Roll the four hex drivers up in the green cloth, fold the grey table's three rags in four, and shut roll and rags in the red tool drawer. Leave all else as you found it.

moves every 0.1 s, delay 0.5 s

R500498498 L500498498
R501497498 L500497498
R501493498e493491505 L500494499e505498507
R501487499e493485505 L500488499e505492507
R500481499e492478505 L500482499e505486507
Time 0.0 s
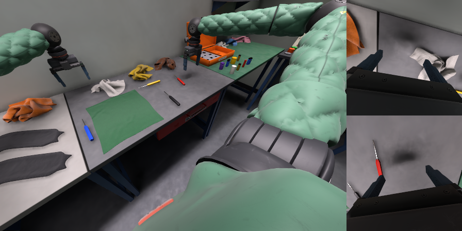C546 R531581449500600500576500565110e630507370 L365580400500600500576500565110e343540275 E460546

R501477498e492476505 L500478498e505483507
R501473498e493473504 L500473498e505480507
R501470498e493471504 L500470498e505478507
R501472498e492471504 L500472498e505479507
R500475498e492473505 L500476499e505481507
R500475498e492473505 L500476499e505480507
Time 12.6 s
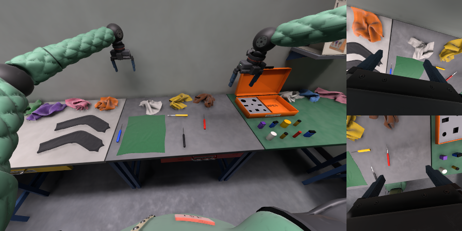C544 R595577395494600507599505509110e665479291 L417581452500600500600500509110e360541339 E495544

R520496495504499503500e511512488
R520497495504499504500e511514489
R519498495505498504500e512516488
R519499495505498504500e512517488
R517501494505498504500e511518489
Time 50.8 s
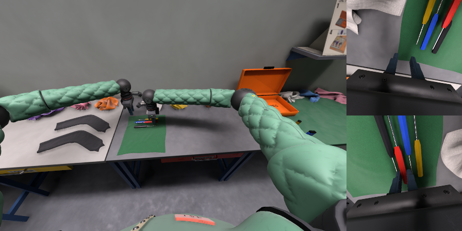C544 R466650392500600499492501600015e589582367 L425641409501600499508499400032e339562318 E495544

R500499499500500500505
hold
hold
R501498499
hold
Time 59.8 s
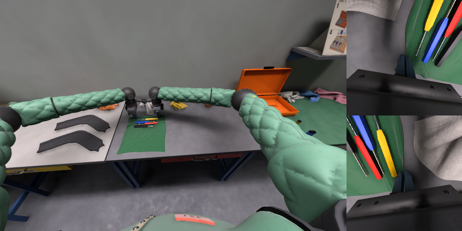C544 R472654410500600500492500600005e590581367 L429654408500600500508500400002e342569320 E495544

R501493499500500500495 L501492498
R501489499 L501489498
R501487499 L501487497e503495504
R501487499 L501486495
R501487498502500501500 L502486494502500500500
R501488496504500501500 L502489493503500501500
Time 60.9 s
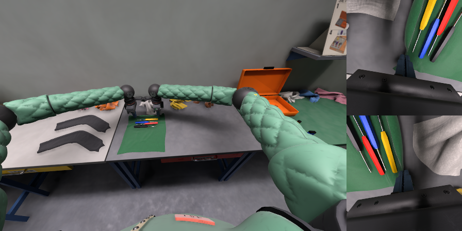C544 R472648409500600502492498600002e592578367 L429648406500600501509501400002e340566318 E495544

R502494488505500501500 L502493489505500500500
R502495489504500500500 L502495489504500500500
R501496490503500500500 L501496490504500500500
R501497493503500500500 L501497492
R502498495 L501498495502500501500
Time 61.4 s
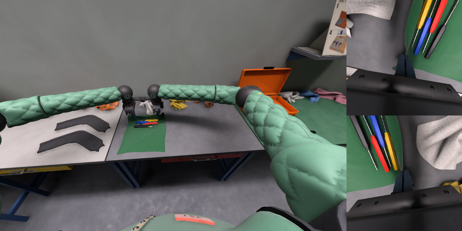C544 R473644405499599510492490599002e595576367 L429644402499599510508510401002e336564314 E495544

hold
hold
L501498499
hold
hold
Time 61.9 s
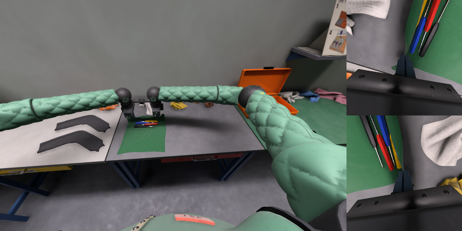C544 R473643401499599517492483598002e597576367 L430642397499599516508516402002e333564310 E495544

hold
hold
hold
hold
hold
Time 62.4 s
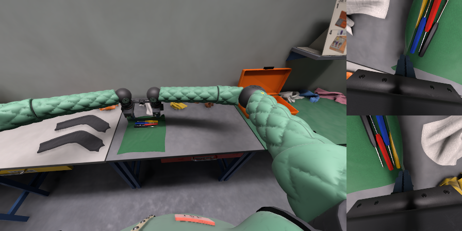C544 R473643400499599517492483598002e597576366 L430643397498599517508517402002e333564310 E495544

hold
hold
hold
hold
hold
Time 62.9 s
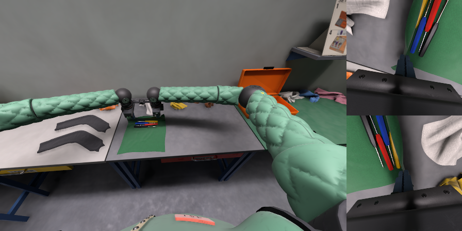C544 R473643400499599517492483598002e597576366 L430643397498599517508517402002e333564310 E495544

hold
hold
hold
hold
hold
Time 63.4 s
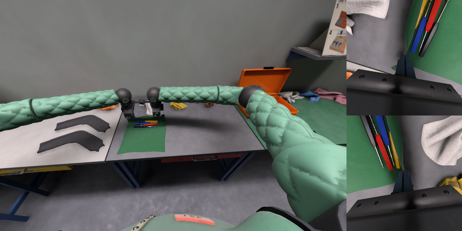C544 R473643400499599517492483598002e597576366 L430643397498599517508517402002e333564310 E495544

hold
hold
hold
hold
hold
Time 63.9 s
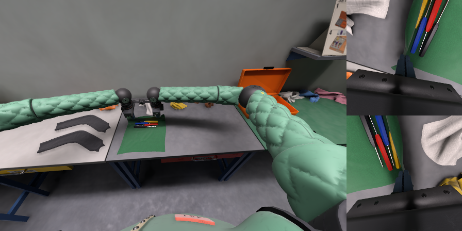C544 R473643400499599517492483598002e597576366 L430643397498599517508517402002e333564310 E495544

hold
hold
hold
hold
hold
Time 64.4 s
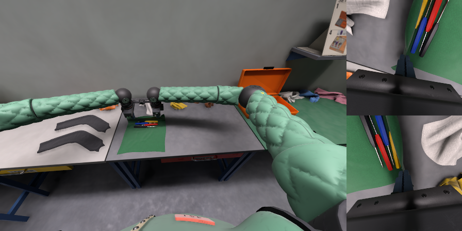C544 R473643400499599517492483598002e597576366 L430643397498599517508517402002e333564310 E495544

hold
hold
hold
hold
R501498498 L501498497
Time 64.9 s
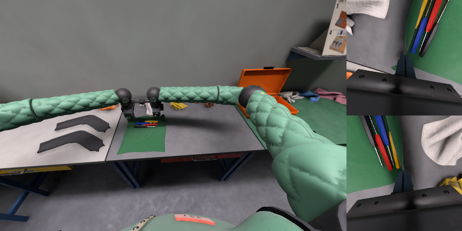C544 R473643400499599517492483598002e597576366 L430643397498599517508517402002e333564310 E495544

R501498496501500500500 L502498496501500500500
R501498493502500501500 L502498493502500500500
R501498490503500501500e500500500 L502497491503500500500
R502497488504500500500 L501497488504500500500
R502497487504500500500 L502498487504500500500
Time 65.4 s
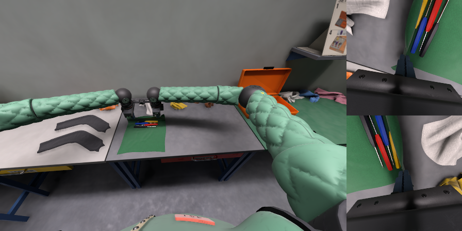C544 R473643400499599517492483598002e597576366 L430643397498599517508517402002e333564310 E495544

R502499486504500500500 L502499486504500500500e497500496
R502499487504500501500 L502499486503500501500
R502500487504500501500 L502499487503500501500
R502501486503500500500 L502500487504500500500
R502503486504500500500 L502502487504500500500
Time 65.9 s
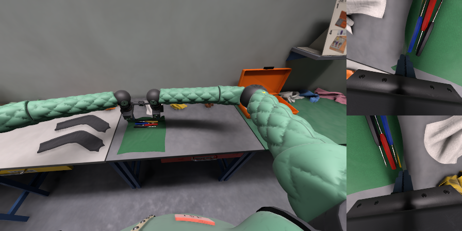C544 R473642396498597522492478597002e599575366 L430642392499598522508522403002e331564307 E495544

R501503487504500500500 L502504487504500500500
R502505488504500500500 L502505487504500501500
R502505489 L502505488503500501500
R502505490502500501500 L502505490502500501500
R502505491502500501500 L502505491502500500500
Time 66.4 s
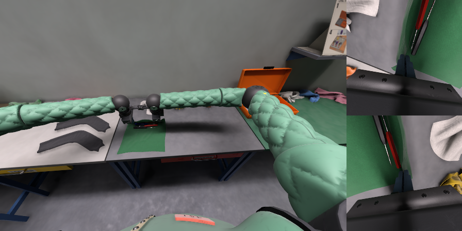C544 R474643389498596529492471596002e600576366 L431642386498596528508528404002e328564303 E495544

R502504493 L501504493
R501502496501500500500 L501502496501500500500
R501500498 L501500498
hold
R501499499
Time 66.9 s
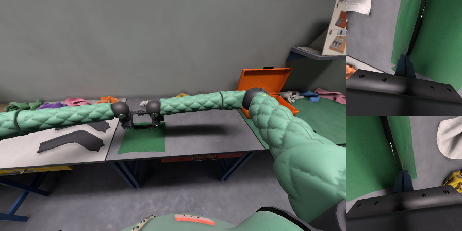C544 R474646384497594533493467594002e601579365 L431646381497594533508533406002e327566300 E495544

hold
hold
hold
hold
hold
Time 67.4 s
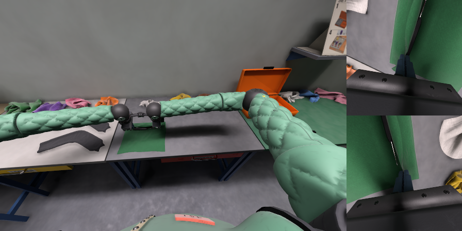C544 R474647383497594534493466594002e601579365 L431647380498594534508534406002e326567300 E495544

hold
hold
hold
hold
hold
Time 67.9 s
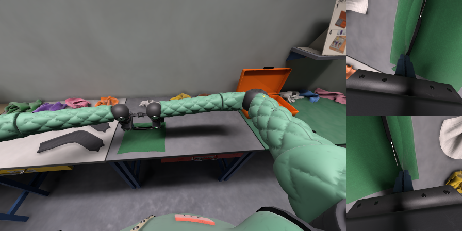C544 R474647383497594534493466594002e601579365 L431647380498594534508534406002e326567300 E495544

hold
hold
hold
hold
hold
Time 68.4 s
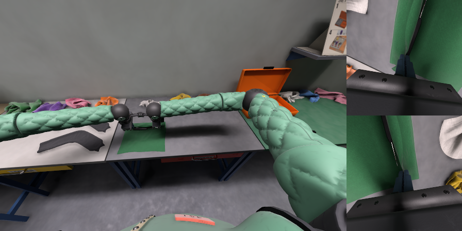C544 R474647383497594534493466594002e601579365 L431647380498594534508534406002e326567300 E495544

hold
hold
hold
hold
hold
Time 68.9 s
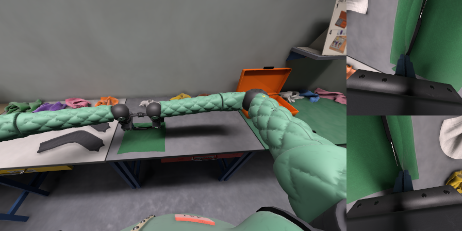C544 R474647383497594534493466594002e601579365 L431647380498594534508534406002e326567300 E495544

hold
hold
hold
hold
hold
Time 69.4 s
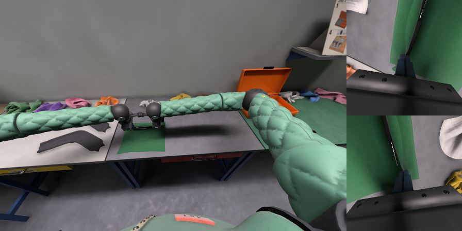C544 R474647383497594534493466594002e601579365 L431647380498594534508534406002e326567300 E495544

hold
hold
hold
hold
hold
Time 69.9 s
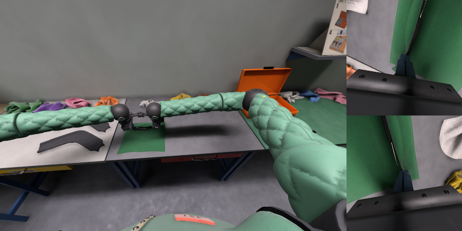C544 R474647383497594534493466594002e601579365 L431647380498594534508534406002e326567300 E495544

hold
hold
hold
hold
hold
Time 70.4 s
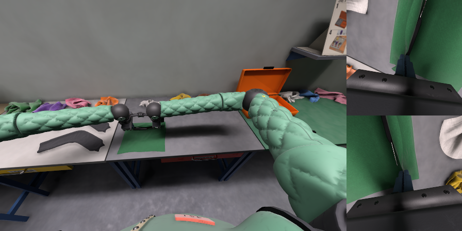C544 R474647383497594534493466594002e601579365 L431647380498594534508534406002e326567300 E495544

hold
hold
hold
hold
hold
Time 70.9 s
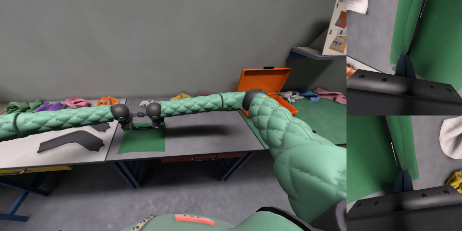C544 R474647383497594534493466594002e601579365 L431647380498594534508534406002e326567300 E495544

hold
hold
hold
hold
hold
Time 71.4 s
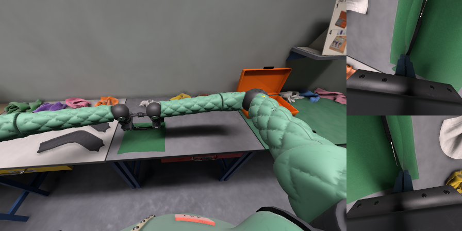C544 R474647383497594534493466594002e601579365 L431647380498594534508534406002e326567300 E495544

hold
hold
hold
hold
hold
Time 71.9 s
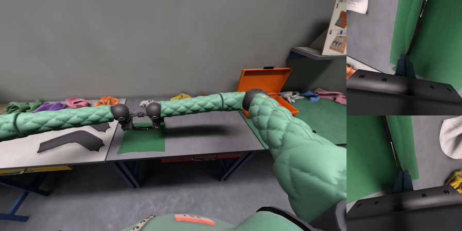C544 R474647383497594534493466594002e601579365 L431647380498594534508534406002e326567300 E495544

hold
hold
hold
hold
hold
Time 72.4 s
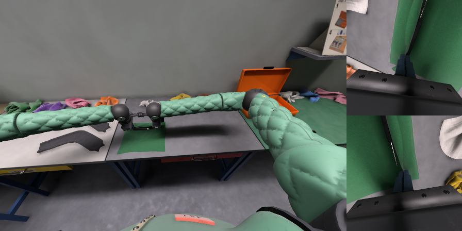C544 R474647383497594534493466594002e601579365 L431647380498594534508534406002e326567300 E495544

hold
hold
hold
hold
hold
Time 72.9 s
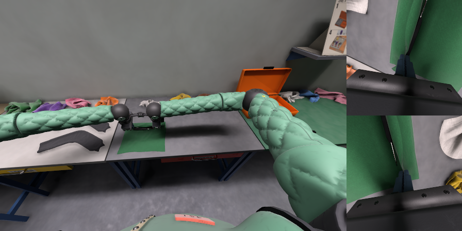C544 R474647383497594534493466594002e601579365 L431647380498594534508534406002e326567300 E495544

R501499499499500500500 L501499499499500500500
R501499498498500500500 L501499498497500500500
R501500497495500499500e497500501 L501500497495500500500
R501501497492500499500 L501501497493500500500
R501501496489500499500 L501501496490500499500
R501502495489500500500 L502501495488500499500
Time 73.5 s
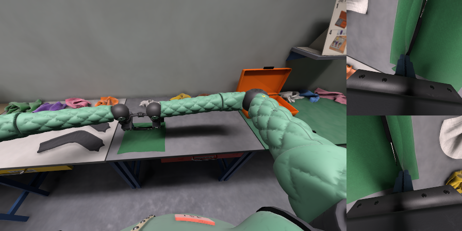C544 R474647383497594534493466594002e601579365 L431647380498594534508534406002e326567300 E495544

R501501496489500500500 L501501495489500499500
R501501496490500499500 L501501496490500499500
R501499497493500499500 L501500497493500499500
R501499497496500500514 L501499497496500500514
hold
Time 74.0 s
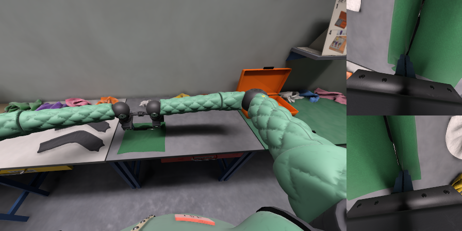C544 R475648382499598521492479597002e601580365 L431648379499598522508522403002e328566302 E495544

hold
hold
hold
hold
hold
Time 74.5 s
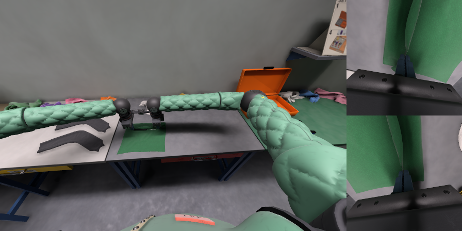C544 R475649381499600509492491599002e600581364 L431649377500600509508509401015e329566304 E495544

hold
hold
hold
R501498498499500500500 L501498498499500500500
R501498496 L501499497498500500500
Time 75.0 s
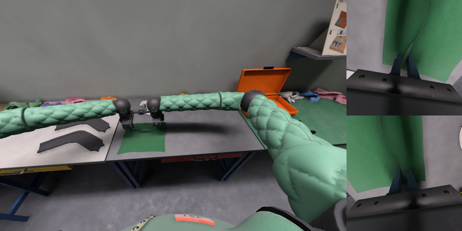C544 R475649381499600509492491599016e600581364 L431649377499600509508509401016e329566304 E495544

R501498493497500500500 L502498494497500500500e503499505
R502498490495500499503 L502498491496500500503e503498505
R502497487495500499500 L502496486495500500500
R502496483495500500510e499501500 L502495483495500500510
R502490480 L503489480
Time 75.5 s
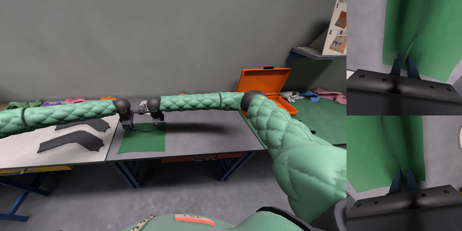C544 R475649381499600508492492599016e600581364 L431649377500600508508508401016e329566304 E495544

R503485477499500500505 L503485478498500500505
R503486475 L502486475
R504490472 L501490472
R505495471 L499495470
R507498468 L495498468500500500500
